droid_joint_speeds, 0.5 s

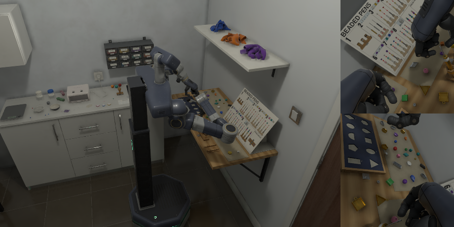R joints 27 81 -82 124 60 -76 47, 348 24 997, 0 0 -100, 65 76 0, 13, tips 17 27 106, 17 67 108, 6 43 74, -10 40 66, -21 39 60. L joints 83 85 -59 138 95 -81 27, 321 191 1067, -1 -1 -100, -87 50 0, 12, tips 18 -27 107, 17 -66 108, 7 -43 74, -10 -40 66, -22 -40 59. Torso joints 573. Base. Camera -297 -1358 2062, 23 79 -57, 96 -28 0

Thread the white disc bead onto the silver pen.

[0.63, -0.04, 0.19, -0.04, 0.37, 0.05, -0.62, 0.86, 0.000, 0.000, 0.000, 0.000, 0.000, 0.000, 0.000, 0.000, 0.000, 0.000, 0.000, 0.000, 0.000, 0.000, 0.000, 0.00, 0.00, 0.00, 0.00, 0.00, 0.00, -0.01, 0.87, 0.000, 0.000, 0.000, 0.000, 0.000, 0.000, 0.000, 0.000, 0.000, 0.000, 0.000, 0.000, 0.000, 0.000, 0.000, 0.001, 0.000, 0.000, 0.000]
